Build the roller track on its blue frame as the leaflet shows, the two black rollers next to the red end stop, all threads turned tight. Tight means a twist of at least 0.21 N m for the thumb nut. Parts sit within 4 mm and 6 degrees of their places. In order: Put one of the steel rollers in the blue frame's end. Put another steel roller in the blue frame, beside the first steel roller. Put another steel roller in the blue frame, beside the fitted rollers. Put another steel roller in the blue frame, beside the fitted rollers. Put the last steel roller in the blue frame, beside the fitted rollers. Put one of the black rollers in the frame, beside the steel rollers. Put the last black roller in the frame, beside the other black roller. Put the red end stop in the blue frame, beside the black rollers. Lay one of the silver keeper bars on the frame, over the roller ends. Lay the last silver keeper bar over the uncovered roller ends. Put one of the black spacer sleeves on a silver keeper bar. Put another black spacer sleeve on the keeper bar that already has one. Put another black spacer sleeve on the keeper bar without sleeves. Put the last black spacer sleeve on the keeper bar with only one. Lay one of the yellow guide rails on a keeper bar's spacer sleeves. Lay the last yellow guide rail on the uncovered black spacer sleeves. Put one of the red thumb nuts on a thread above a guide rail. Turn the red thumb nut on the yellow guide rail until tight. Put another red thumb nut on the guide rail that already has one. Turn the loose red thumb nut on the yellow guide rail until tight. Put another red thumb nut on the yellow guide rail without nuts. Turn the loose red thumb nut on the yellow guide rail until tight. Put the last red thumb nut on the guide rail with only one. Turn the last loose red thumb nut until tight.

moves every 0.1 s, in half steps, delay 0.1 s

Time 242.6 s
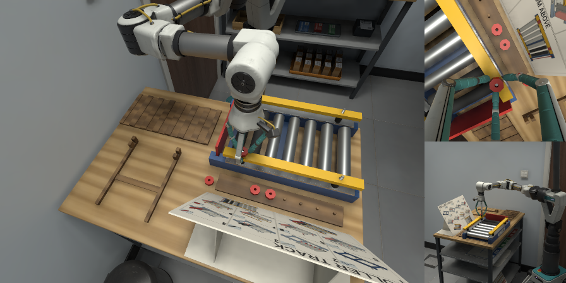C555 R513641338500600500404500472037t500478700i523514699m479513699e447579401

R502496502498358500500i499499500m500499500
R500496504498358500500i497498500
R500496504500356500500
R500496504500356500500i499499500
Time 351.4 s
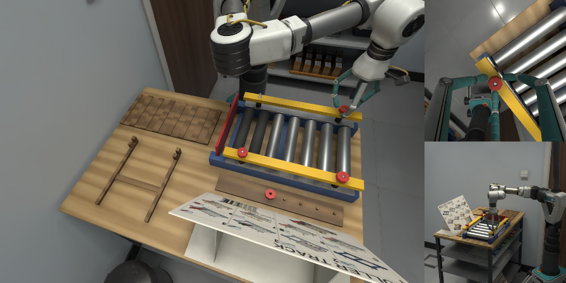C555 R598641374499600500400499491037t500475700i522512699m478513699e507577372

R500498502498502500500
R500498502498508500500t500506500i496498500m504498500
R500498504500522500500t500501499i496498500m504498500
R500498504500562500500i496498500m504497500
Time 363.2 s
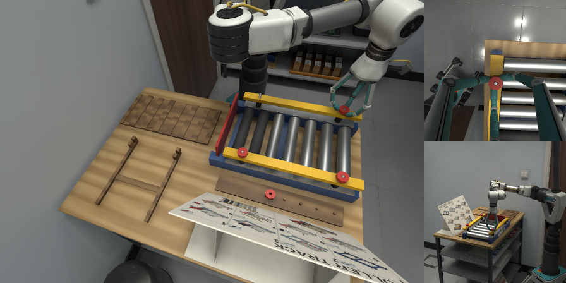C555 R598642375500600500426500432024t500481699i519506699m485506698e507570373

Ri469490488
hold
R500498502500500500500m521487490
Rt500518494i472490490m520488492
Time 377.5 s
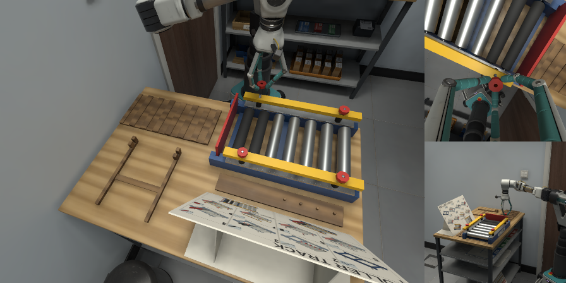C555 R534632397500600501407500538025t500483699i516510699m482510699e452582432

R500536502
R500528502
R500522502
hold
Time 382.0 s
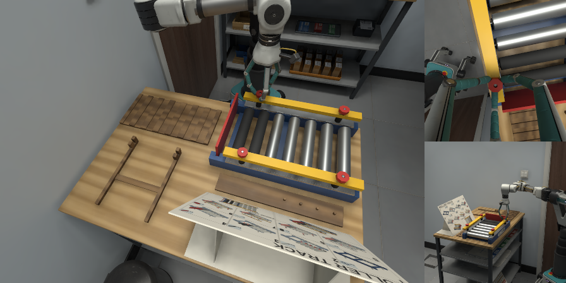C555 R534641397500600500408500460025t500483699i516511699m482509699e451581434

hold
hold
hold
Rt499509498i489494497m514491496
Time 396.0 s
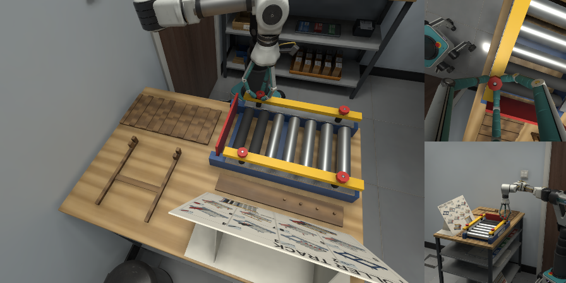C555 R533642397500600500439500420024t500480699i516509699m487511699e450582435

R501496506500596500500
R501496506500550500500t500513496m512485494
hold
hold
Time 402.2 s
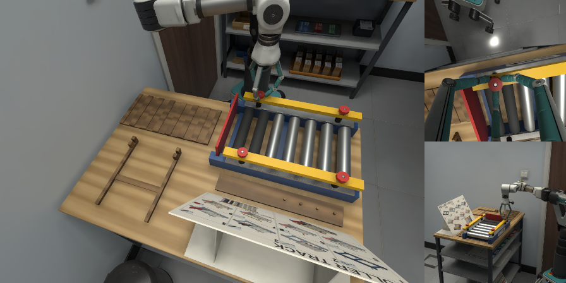C555 R533642397500600500539500408026t500482699i517510699m484511699e450581435

R500496504500644500500t500511496i483493494m516487493
R500496504500644500500
R500496504500644500500i482493494
R500496504500644500500t500511497
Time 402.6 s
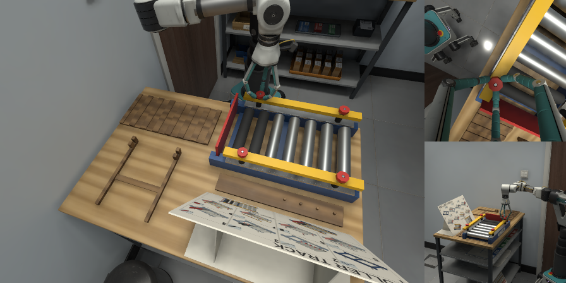C555 R533642397500600500456500410025t500482698i517510699m484511699e450582434

R500496504500644500500
R500496504500636500500
R500496504500596500500e496506502
R499496506500550500500
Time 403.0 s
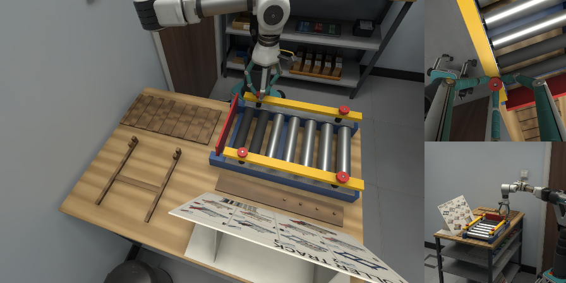C555 R533642397500600500404500471025t500481699i517510699m484510699e450581434

hold
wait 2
Rt500509498i486496496m512490496
R499496506500496500500t500503499i495499499m504497499
R499496506500482500500t500499500i501500500m499500500
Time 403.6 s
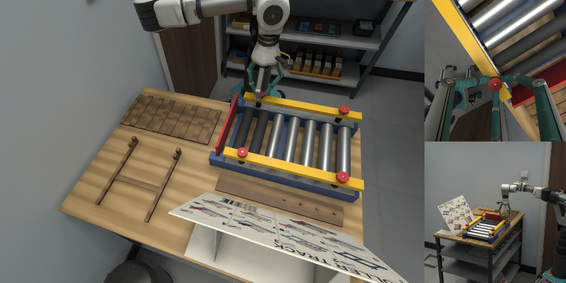C555 R533642397500600500401500485025t500481699i517510699m484510699e450582434

R500496504500464500500t500499500i501501500m499501500
R500498504500426500500t500499500i501501500m498501500
R500498504500392500500t500498500i501501500m498501500
R500498502500368500500t500498500i502501500m498501500
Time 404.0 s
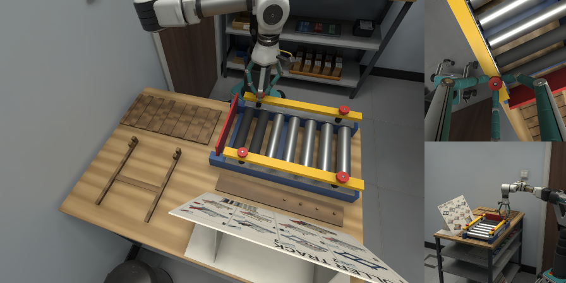C555 R533642397500600500406500466030t500479699i519511699m483511699e450582435

R502496502500360500500t500498500m498501500
R502496502500358500500t500498500m497501500
R502496502500356500500i501501500e498506500
R500496502500356500500
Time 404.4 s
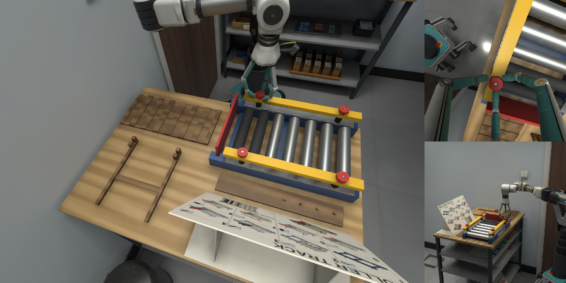C555 R533642397500600500459500409035t500476699i521512699m480513699e450581434

R500498502500356500500t500499500
R500498504500356500500
R500496504500356500500
R500496504500358500500
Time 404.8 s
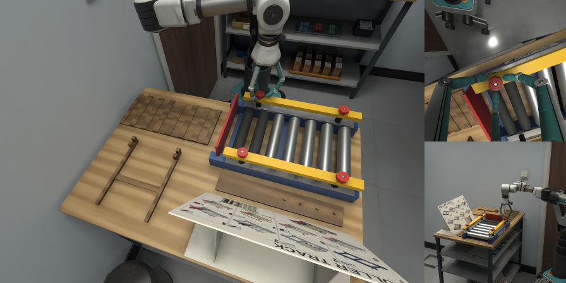C555 R533642397500600500542500409038t500475699i522513699m478513699e450582434

R502496502500358500500
R502498502500358500500e496506502
R502498502500356500500
R500498502500356500500
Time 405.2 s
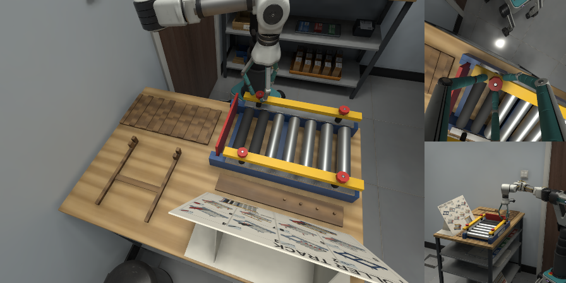C555 R533641397500600500596500471038t500475699i522513699m478513699e450581434

R500496502500356500500
R500496502500358500500
R500496504500358500500
R500498504500358500500
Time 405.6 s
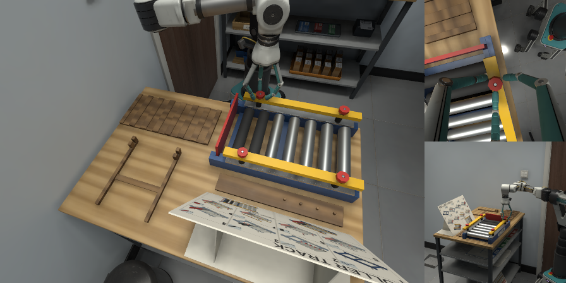C555 R533641397500600500585500553038t500475699i522513699m478513699e450582434

R502496504500356500500e496506502
R502496502500356500500
R502496502498356500500
R500498502500358500500
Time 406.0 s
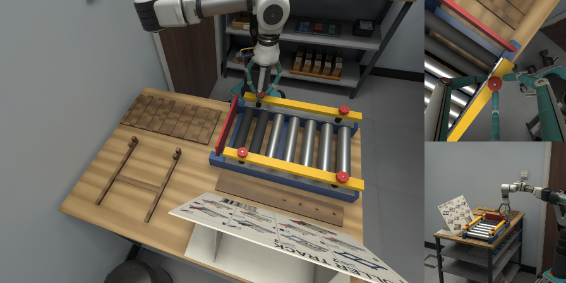C555 R533641397500600501516500599038t500475699i522513699m478513699e451582434

R500498504500358500500
R500496502500356500500
R502496502500364498500e496504504
R500496502500404498500
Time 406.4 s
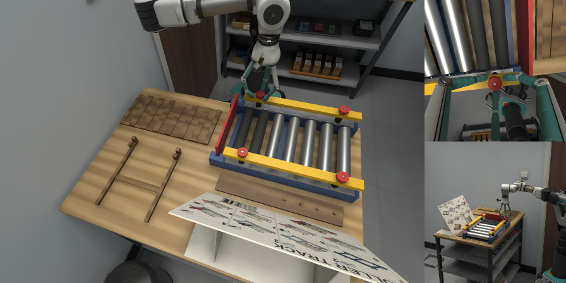C555 R533641397500600500436499577038t500475699i522513699m478513699e451582434

R500498502500450500500
R500498502
hold
hold
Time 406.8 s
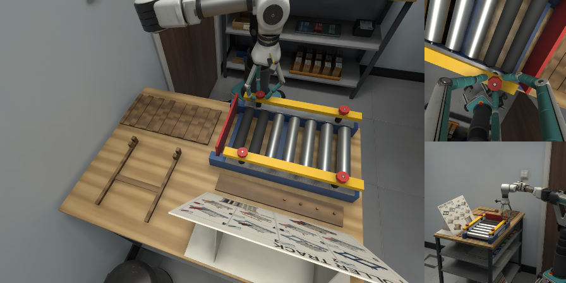C555 R533641397500600500410500544038t500475699i522513699m478513699e451582434

Rt500502500i498498500m502498500
R502496504500502500500t500504500i496497500m504497500
R502496504500508500500t500504500
R500498504500522500500t500504500i496498500m504498500
R500498502498562500500t500505500i496498500m504498500
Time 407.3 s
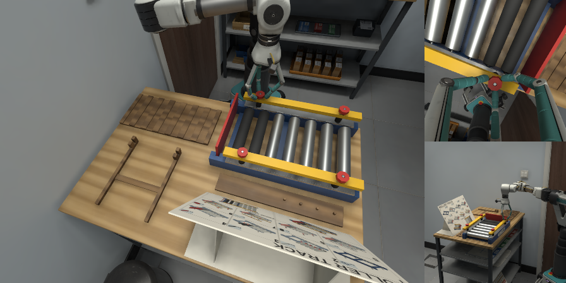C555 R533641397500600500411499545030t500478699i518510699m482511699e451582434

R500498502498604500500t500499500i499500500m501500500
R500498504500634500500t500507498i490496497m509494497
R500498504500644500500t500514495i480491493m519487492
R502498502500646500500t500521493i474486489m525483489e496504502
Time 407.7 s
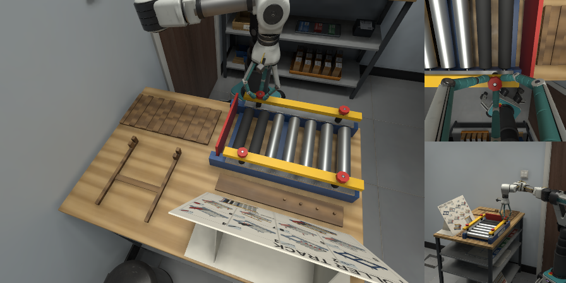C555 R533641397500600500443500582027t500480699i517509700m484512700e450582434

R502496502500648500500t500514495i483490493m516488493
R502496502500648500500t500513496m516487493
R500496502500648500500t500515495i481488492m518485492
R500496502500648500500t500517495i478487491m520483491
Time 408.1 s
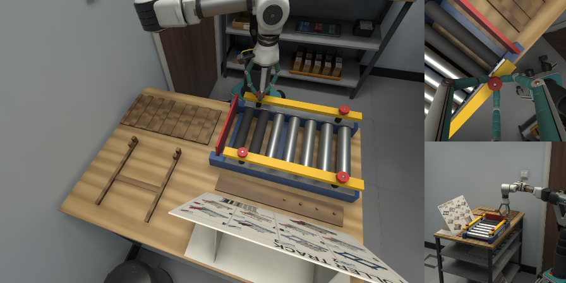C555 R533642397500600500527499596024t500481698i516509699m485512699e450582434

R500496502500648500500t500519493i476485489m523482489
R500496502500648500500m523481489e498504502
R500496502500648502500
R500496502500648502500t500518494m522481489
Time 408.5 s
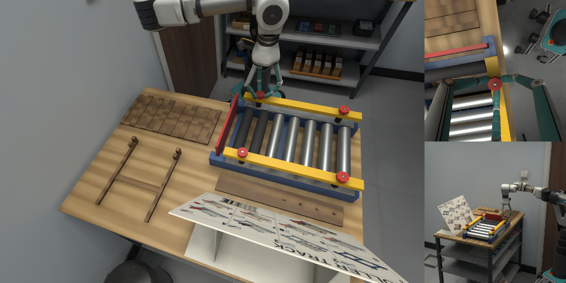C555 R533642397500600500591499541024t500481698i516509699m486512699e450581435

R500496502500648502500
R498496502498648500500
R498496502498648500500
R498496502500648500500e496502504
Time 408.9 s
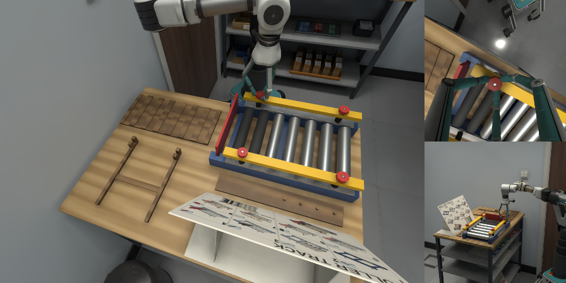C555 R533642397500600500590500456024t500481698i516508699m486512699e451581434

R498496502500644500500
R498496502500622500500i475485489m521480490
R498496504500596500500
R498496504500578500500
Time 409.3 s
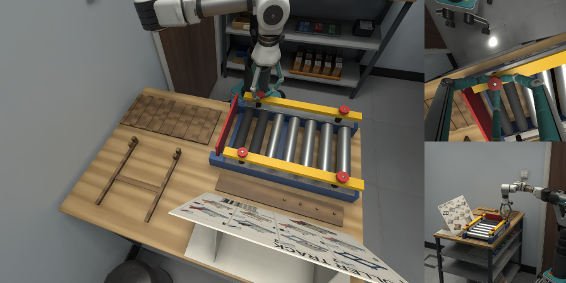C555 R533642397500600500528500404024t500481698i516508699m486511699e450581435

R500496504500570500500
R500496504500568500500
R500496504500566500500i475487489m519480490
R500496504500566500500
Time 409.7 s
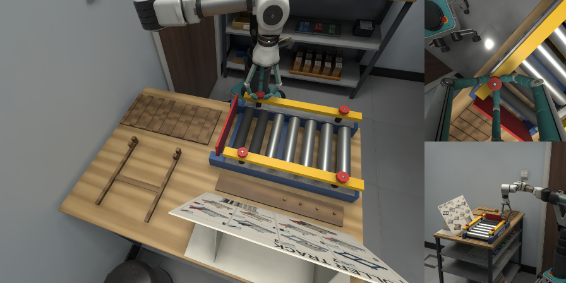C555 R533642397500600500483500401024t500481698i516507699m486511699e450581435

R500496504500566500500t500513496i482491493m511484494e498506500
R500496504500568500500t500515496i480490492m514482493
R500496504500568500500t500518495i477488491m516481492
R499496506500568500500t500520493i475487489m519479490
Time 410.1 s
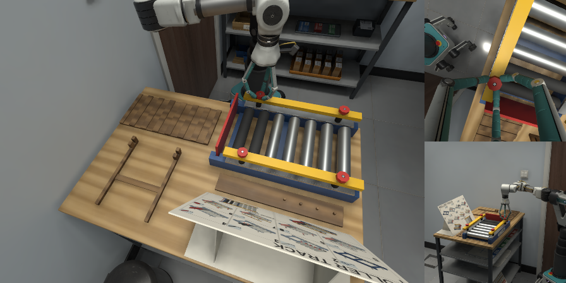C555 R533642397500600500447500415024t500480699i517507699m486511699e450582435

R502496504500566500500i474488489
R502496504500566500500i474489489m517479490
R502496504500564500500m516478490
R502496504500554500500
